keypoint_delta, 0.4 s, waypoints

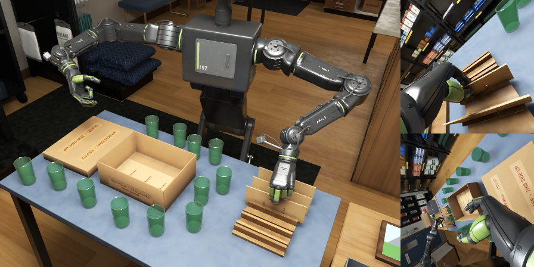R -375 686 1172, 94 1 -34, -20 82 -54, 64, tips 15 7 124, 24 86 126, 6 86 125, -10 40 66, -22 39 60. L 287 893 840, 6 99 -12, 41 8 91, 0, tips 15 -38 124, 24 -51 125, 6 -53 125, -10 -43 56, -22 -42 51. Base. Camera 981, 2 60 80, 100 -3 0

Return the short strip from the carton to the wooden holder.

R500500500t500500500i500500500m500500500r500500499l500500500 L505508497494502509491501501t501490497i498506497m500505497r500500500l501500501 B500500500
